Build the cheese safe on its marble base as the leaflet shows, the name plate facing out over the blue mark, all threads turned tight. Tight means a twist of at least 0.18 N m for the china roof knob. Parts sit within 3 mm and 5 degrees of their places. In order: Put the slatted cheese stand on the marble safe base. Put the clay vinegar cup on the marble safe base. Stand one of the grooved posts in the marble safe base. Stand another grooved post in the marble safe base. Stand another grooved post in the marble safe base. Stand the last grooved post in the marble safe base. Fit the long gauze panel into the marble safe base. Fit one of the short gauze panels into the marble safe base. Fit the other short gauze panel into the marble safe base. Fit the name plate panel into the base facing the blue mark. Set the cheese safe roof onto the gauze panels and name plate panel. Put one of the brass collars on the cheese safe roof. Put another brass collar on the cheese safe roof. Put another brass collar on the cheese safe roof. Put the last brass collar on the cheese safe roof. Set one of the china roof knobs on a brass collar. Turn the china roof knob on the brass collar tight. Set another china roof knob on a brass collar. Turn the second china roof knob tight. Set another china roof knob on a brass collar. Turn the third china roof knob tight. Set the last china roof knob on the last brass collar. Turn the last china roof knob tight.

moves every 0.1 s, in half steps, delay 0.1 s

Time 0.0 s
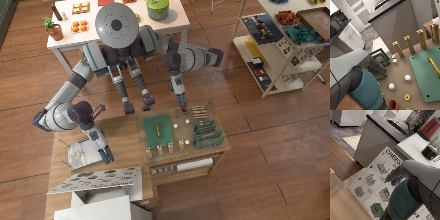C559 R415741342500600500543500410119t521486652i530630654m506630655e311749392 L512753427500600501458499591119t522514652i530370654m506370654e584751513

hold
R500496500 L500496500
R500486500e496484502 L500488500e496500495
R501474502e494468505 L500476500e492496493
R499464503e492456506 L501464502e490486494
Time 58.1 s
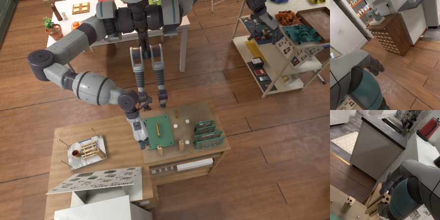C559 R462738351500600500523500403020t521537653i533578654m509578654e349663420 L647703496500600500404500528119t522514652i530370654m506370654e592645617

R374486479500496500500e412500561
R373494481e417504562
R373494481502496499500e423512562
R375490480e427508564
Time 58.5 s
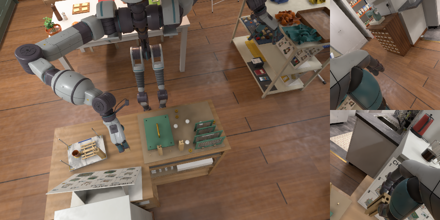C559 R435736347500600500525499403020t521537653i533578654m509578654e330664433 L647703496500600500404500528119t522514652i530370654m506370654e592645617

R373494481503498501500e438510559
R375488480500498500500e444508558
R373490481500496500500e446510559
R373490481e452512557
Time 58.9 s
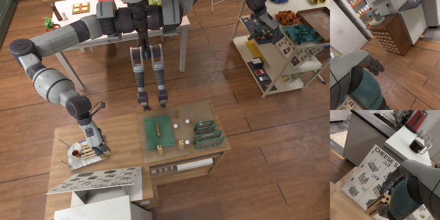C559 R408734343501600500528500404020t521537653i533578654m509578654e316666447 L648703496500600500404500528119t522514652i530370654m506370654e592645617

R375488480500496500500e457512554
R375492480e464512549
R373492481501498502500e471510541
R373492481501498502500e475510536
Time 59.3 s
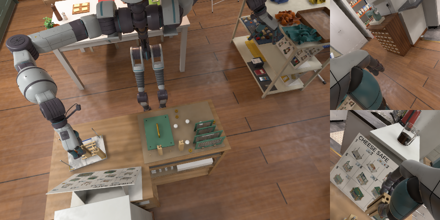C559 R381732339501600500530500405020t521537653i533578654m509578654e307669458 L647703496500600500404500528119t522514652i530370654m506370654e592645617

R375490480500496500500e477510535
R383494483e484510526
R397498485500498500500e489508519
R425500487
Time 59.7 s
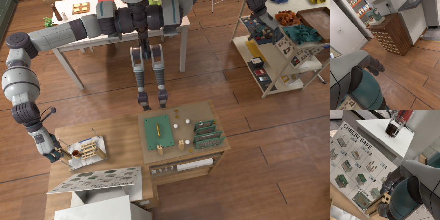C559 R355731335501600500533500406020t521537653i533578654m509578654e302671465 L647703496500600500404500528119t522514652i530370654m506370654e592645616

R454512493
R480510496499500503500
hold
hold
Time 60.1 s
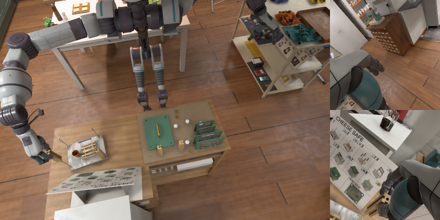C559 R343732334501600500533500406020t521537653i533578654m509578654e301673467 L647703496500600500404500528119t522514652i530370654m506370654e592645617

R501500502500500500500
hold
R500502500
R499506498500498500500
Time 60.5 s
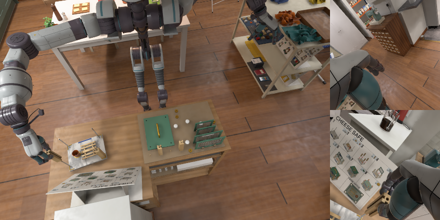C559 R343732334500600500533500406020t521537653i533578654m509578654e301673467 L648703496500600500404500528119t522514652i530370654m506370654e592645617

R501512497
R502512499498498501500
R500512500
R498510501
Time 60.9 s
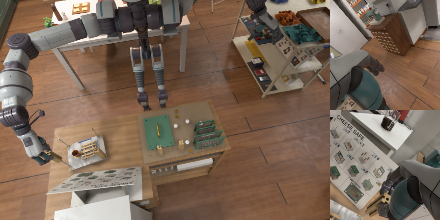C559 R344734333500600499535500406020t521537653i533578654m509578654e301673467 L648703496500600500404500528119t522514652i530370654m506370654e592645617

R500508500
R500504500
R500502500
hold
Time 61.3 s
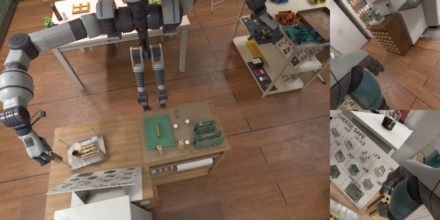C559 R343736333500600499535499406020t521537653i533578654m509578654e301674467 L647703496500600500404500528119t522514652i530370654m506370654e592645617

hold
R500524500
R500548500
R500568500
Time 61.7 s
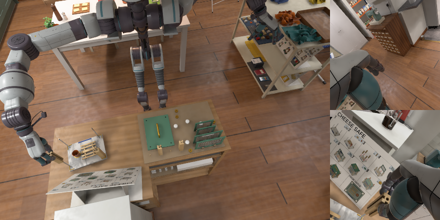C559 R343739333500600499535499406020t521537653i533578654m509578654e301674467 L648703496500600500404500528119t522514652i530370654m506370654e592645617

R500570500e503510492
R500576500
R500572500500500500500
R501572502
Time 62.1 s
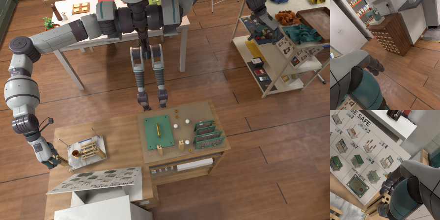C559 R343755333500600499535500406020t521537653i533578654m509578654e302677465 L647703496500600500404500528119t522514652i530370654m506370654e592645616

R501570502
R500558500
R500542500
R500528500
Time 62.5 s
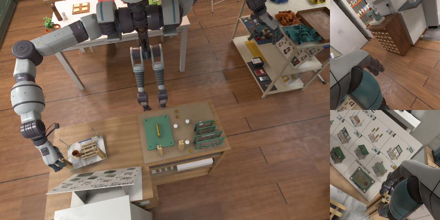C559 R344768333500600500535500406020t521537653i533578654m509578654e303682463 L647703496500600500404500528119t522514652i530370654m506370654e592645617

R500520500
hold
R500504500
hold
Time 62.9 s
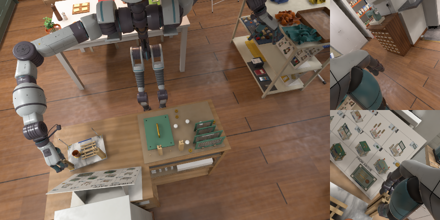C559 R344772333500600499535499406020t521537653i533578654m509578654e303684462 L648703496500600500404500528119t522514652i530370654m506370654e592645617

hold
R500502500t500510498i500495499m500495498
R500504500t500503499i500498499m500498499e501494497
R500502500t500499500i500501500m500501500
R500498500
R500476500t500499500i500501500m500501500
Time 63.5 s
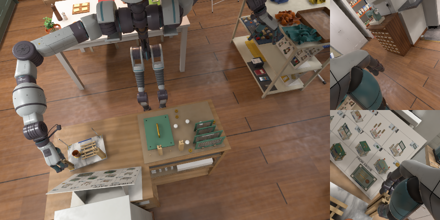C559 R344772333500600499535500406023t521536653i534579654m509579654e303683462 L648703496500600500404500528119t522514652i530370654m506370654e592645616

R500448500i500501500m500501500
R504414500t500497500i500503500m500503500
R515400504t500493500i500506500m500507500e493470512
R558426510500502500500t500494500e500472500
